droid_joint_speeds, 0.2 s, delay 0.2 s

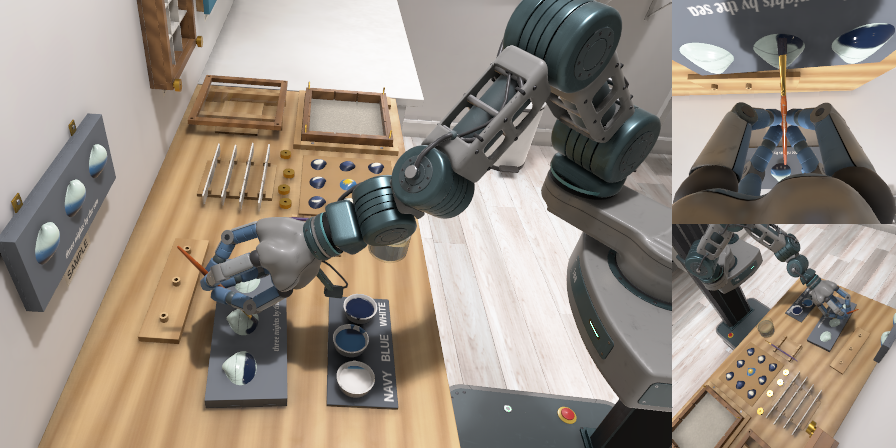R joints 45 -82 41 104 28 -13 -16, 723 104 107, 82 5 -56, 37 71 60, 13, tips 0 -15 157, 15 0 157, 0 17 156, -15 0 157. Torso joints 573. Base. Camera 563 620 670, 1 -77 -64, -99 -7 8

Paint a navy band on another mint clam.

[0.06, 0.11, 0.02, -0.03, -0.14, -0.05, -0.14, 1.00, 0.000, 0.000, 0.000, 0.000, 0.000, 0.000, 0.000, 0.000, 0.000, 0.000, 0.000, 0.000, 0.000, 0.000, 0.000, 0.00]
